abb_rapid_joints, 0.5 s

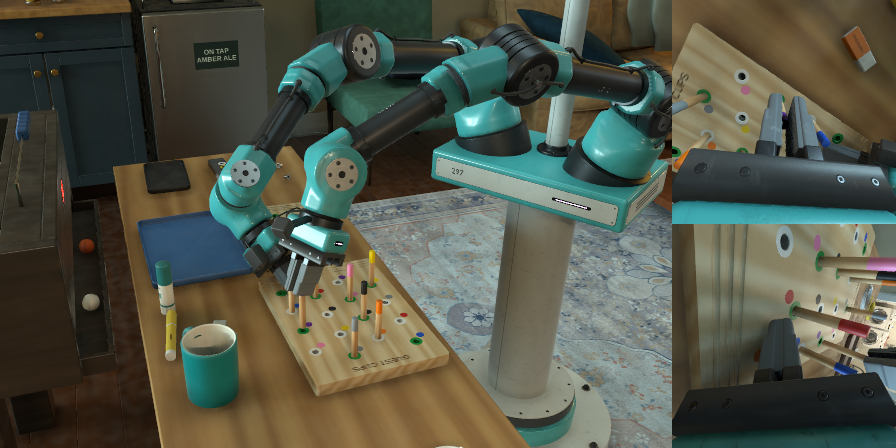R joints 2 71 49 34 65 -18, 794 -116 35, 0 77 -64, 0 64 77, 0. L joints -20 74 51 -37 42 -145, 881 -29 106, 42 -4 -91, -10 -100 0, 9. Camera 1605 619 709, -70 -56 -45, -62 78 0
T_ROB_R: MoveAbsJ [1.6,70.8,49.5,33.8,64.8,-17.5], vmax, fine, tool0;
T_ROB_R: g_MoveTo 0.0;
T_ROB_L: MoveAbsJ [-20.2,73.9,51.0,-36.9,42.1,-145.0], vmax, fine, tool0;
T_ROB_L: g_MoveTo 8.6;

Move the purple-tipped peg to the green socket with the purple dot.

T_ROB_R: MoveAbsJ [1.6,71.2,49.4,33.4,64.5,-17.6], vmax, fine, tool0;
T_ROB_R: g_MoveTo 0.1;
T_ROB_L: MoveAbsJ [-19.8,74.8,50.6,-37.1,41.5,-145.0], vmax, fine, tool0;
T_ROB_L: g_MoveTo 0.3;
